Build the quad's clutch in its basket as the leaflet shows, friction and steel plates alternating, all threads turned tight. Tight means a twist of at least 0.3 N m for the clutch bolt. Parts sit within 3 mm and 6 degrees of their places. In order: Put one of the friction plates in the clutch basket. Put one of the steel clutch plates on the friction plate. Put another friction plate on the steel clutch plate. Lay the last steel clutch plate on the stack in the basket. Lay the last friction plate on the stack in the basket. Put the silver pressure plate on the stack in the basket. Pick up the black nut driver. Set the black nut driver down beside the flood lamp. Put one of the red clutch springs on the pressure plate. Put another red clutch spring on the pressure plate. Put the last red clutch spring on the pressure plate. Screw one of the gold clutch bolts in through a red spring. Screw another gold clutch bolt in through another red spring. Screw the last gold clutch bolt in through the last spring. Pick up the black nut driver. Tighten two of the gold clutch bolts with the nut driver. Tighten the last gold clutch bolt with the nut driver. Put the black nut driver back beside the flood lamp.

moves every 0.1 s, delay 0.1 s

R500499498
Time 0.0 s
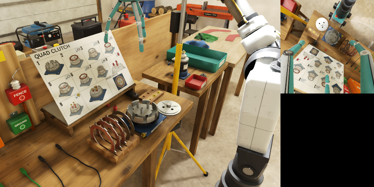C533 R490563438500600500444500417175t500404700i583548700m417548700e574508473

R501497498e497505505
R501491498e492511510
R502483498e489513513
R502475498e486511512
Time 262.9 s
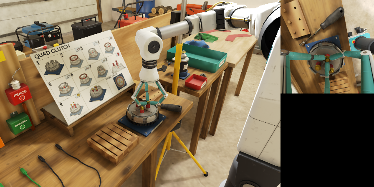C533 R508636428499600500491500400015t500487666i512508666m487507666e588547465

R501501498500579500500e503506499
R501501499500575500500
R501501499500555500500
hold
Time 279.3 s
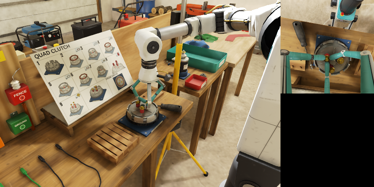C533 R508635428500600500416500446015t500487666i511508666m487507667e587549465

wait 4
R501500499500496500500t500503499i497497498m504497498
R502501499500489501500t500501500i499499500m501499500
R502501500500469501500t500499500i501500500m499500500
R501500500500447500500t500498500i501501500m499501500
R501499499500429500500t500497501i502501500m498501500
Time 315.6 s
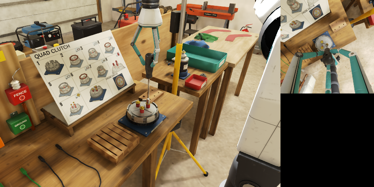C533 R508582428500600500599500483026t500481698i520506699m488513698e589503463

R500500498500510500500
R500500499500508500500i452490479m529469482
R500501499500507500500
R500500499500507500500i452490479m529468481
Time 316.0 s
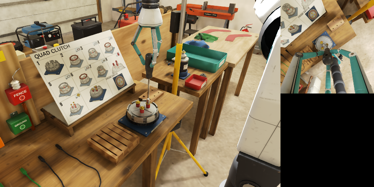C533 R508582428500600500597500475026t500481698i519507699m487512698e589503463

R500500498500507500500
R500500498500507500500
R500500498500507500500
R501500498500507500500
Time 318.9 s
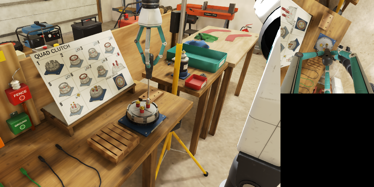C533 R508582428501600500575499434025t500481698i516510698m483510698e589503463

R500500499501513500500
R500500499500513500500
R500500499500513500500
R501500498500513500500i455488479m536470479
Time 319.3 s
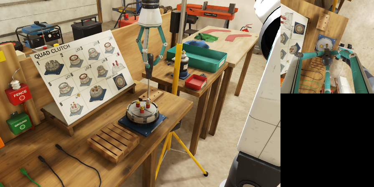C533 R508582428501600500564499423025t500481698i517509699m483511698e589503463

R501500498500511500500
R500500498500508500500
R500500498500506500500
R500501499500506500500
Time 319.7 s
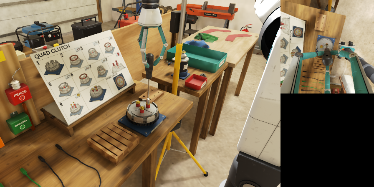C533 R508582428501600500557499418025t500481698i517509699m484511698e589503463

R500501498500506500500i454489479
R500500498500506500500
R501500498501505500500
R501500499501505500500
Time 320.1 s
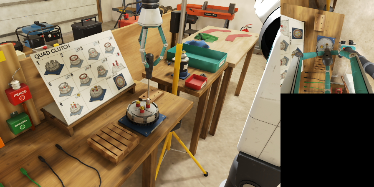C533 R508582428501600499552499415025t500482698i516510699m483511698e589503463

R500501499501505500500
R500501499500506500500
R500500498500506500500
R500500498500506500500
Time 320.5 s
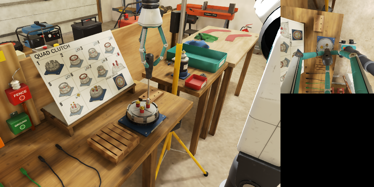C533 R508582428501600500549500413025t500482698i516510699m483511698e589503462

R500500498500508500500
R500500498500511500500
R500501499500513500500t501527490i453490478m536469478
R501500499500513500500
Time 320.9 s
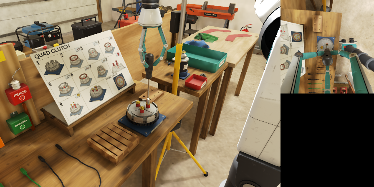C533 R508582428501600500543499410025t500482698i517509699m484511698e589503462

R501500499500513500500
R500500498500513500500
R500500498500511500500
R500500498501509500500
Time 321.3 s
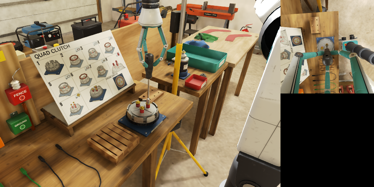C533 R508582428501600499530499405025t500481698i516510699m483511698e589502462

R500501499501507500500
R500500499501506500500
R500499498500499500500
hold
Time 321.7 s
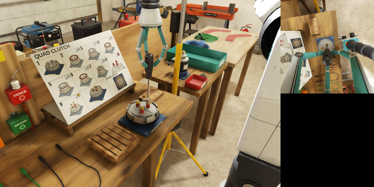C533 R508582428500600500525500403025t500481698i516510698m483511698e589502462

hold
hold
hold
R500499498500502500500t501526491
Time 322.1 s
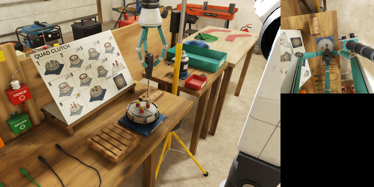C533 R508582428501600499528499404026t500481698i516510698m483510698e589502462

R500500498500506500500
R500500499500509500500
R500500499500511500500
R500500499500512500500
R500500498500512500500
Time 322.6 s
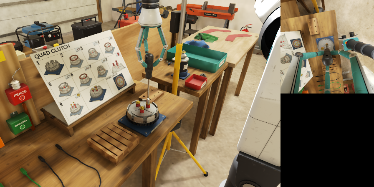C533 R508582428501600499521499402026t500481698i516510698m483511698e589503462

R500500498500512500500
R500500498501510500500t501526491i452491478
R501500498501508500500
R500500498501506500500
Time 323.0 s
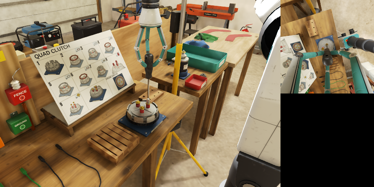C533 R508582428500600499511499401026t500481698i516510699m483511698e589502462

R500500498500506500500
R500501499500505500500
R500500499500506500500
R501500499500505500500
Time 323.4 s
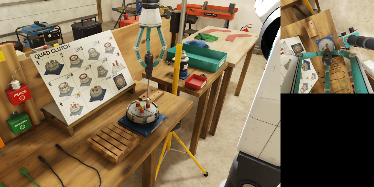C533 R508582428500600499506499400026t500481698i516510699m483511698e589502462

R500500498500505500500
R500501498500505500500
R500501498500506500500
R500500498500506500500
